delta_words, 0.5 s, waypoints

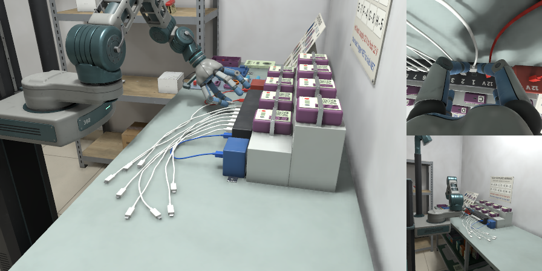R 89 423 1167, 63 72 -30, 73 -42 55, 87, tips 0 -23 156, 19 0 158, 0 83 157, -87 0 158. Base. Camera 1276, 0 44 90, 100 1 0

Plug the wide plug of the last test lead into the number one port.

R right 21 up 2 near 7 tipaway 3 ccw 5 tipright 1 close 15t500507497i493500497m500501500r500500500 B500500500
